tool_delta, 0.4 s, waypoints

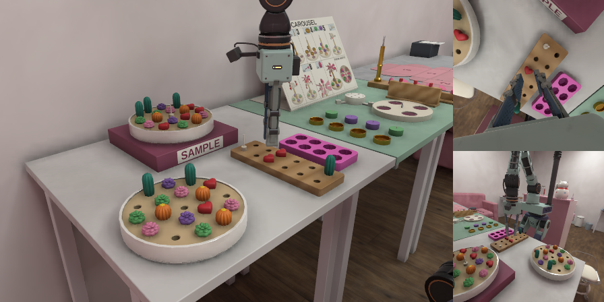R 92 292 734, 0 100 -1, -3 1 100, 30. Camera 377, -1 41 91, 100 2 0

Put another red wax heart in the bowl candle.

R499501542501500499500
